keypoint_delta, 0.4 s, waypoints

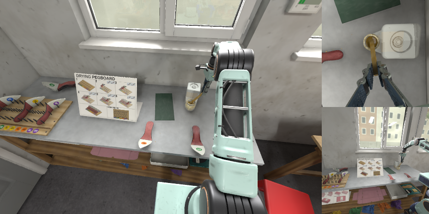R 289 594 657, -4 100 -2, 1 2 100, 13. Base. Head 6 49. Camera 763, 0 75 66, 100 0 0

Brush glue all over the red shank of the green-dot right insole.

R460470497544498511541497502 B500500500 E499500
